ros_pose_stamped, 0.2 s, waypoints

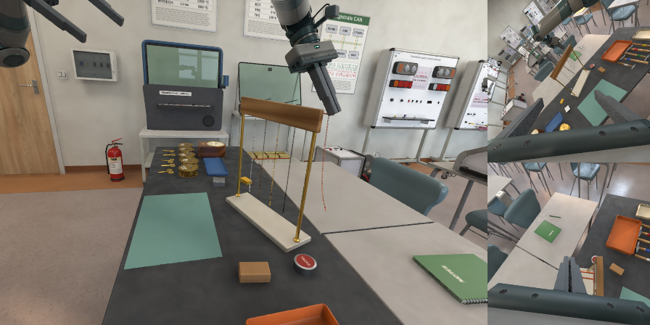R 748 -569 372, -4 -53 -85, -88 42 -22, 3. L 522 -7 528, 45 -67 -59, -88 -21 -44, 128. Camera 124 -671 424, 83 46 -33, 50 -86 7
right_pose: {position: {x: 0.7480, y: -0.5687, z: 0.3719}, orientation: {x: 0.488, y: -0.827, z: 0.227, w: 0.161}}
right_gripper: {position: 0.0027}
left_pose: {position: {x: 0.5221, y: -0.0073, z: 0.5285}, orientation: {x: 0.637, y: -0.622, z: 0.444, w: 0.093}}
left_gripper: {position: 0.1280}

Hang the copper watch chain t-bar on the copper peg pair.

right_pose: {position: {x: 0.7504, y: -0.5618, z: 0.3702}, orientation: {x: 0.490, y: -0.827, z: 0.223, w: 0.162}}
right_gripper: {position: 0.0003}
left_pose: {position: {x: 0.5217, y: -0.0071, z: 0.5285}, orientation: {x: 0.637, y: -0.622, z: 0.445, w: 0.093}}
